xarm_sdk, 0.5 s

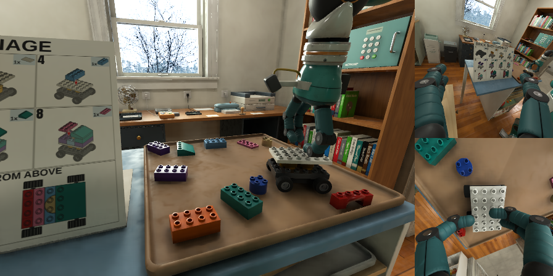R 282 -425 960, 10 -9 -99, 68 -72 13, 32, tips 0 -23 127, 12 16 127, -12 35 134. L 421 455 1199, 58 -79 -19, -76 -61 22, 126, tips 0 75 145, 12 -74 147, -12 -74 147. Base. Head -45 17. Camera 174 -66 1081, 67 -68 -29, -71 -70 0
right.set_servo_cartesian([281.7, -425.0, 960.2, 172.4, -0.8, 43.6])
right.set_gripper_position(213)
right.move_thumb(0.0, -23.4, 127.2)
right.move_index(11.5, 15.8, 127.1)
right.move_middle(-11.5, 34.7, 134.1)
left.set_servo_cartesian([421.3, 455.5, 1199.0, 131.2, -73.0, -3.6])
left.set_gripper_position(850)
left.move_thumb(0.0, 75.2, 145.4)
left.move_index(11.5, -74.1, 146.5)
left.move_middle(-11.5, -74.1, 146.5)
base.move(0.0, 0.0, 0.0)
head.move(-45.3, 17.0)

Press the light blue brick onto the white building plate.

right.set_servo_cartesian([282.0, -424.6, 983.3, 172.5, -0.7, 43.7])
right.set_gripper_position(235)
right.move_thumb(0.0, -25.7, 128.8)
right.move_index(11.5, 24.8, 130.1)
right.move_middle(-11.5, 25.8, 130.3)
left.set_servo_cartesian([421.4, 455.5, 1198.3, 131.2, -73.0, -3.6])
base.move(0.0, 0.1, 0.0)
